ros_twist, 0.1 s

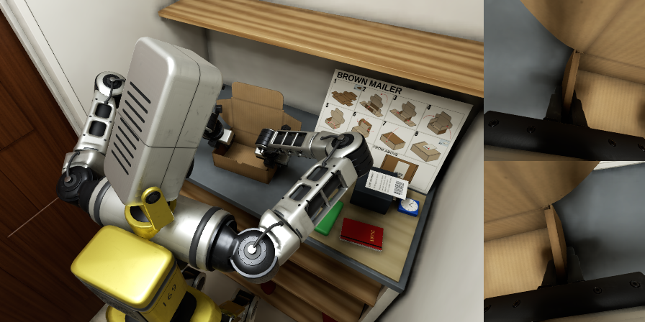R 516 -104 24, 43 -1 -90, -3 -100 0, 10. L 526 105 37, 46 -1 -89, -3 -100 0, 10. Base. Camera -193 -334 838, 60 32 -73, 41 -91 -5

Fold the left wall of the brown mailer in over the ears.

right_twist: {linear: {x: 0.000, y: 0.000, z: 0.000}, angular: {x: 0.00, y: 0.00, z: 0.00}}
right_gripper: {position: 0.009}
left_twist: {linear: {x: 0.000, y: 0.000, z: 0.000}, angular: {x: 0.00, y: 0.00, z: 0.00}}
left_gripper: {position: 0.008}
cmd_vel: {linear: {x: 0.000, y: 0.000}, angular: {z: 0.00}}
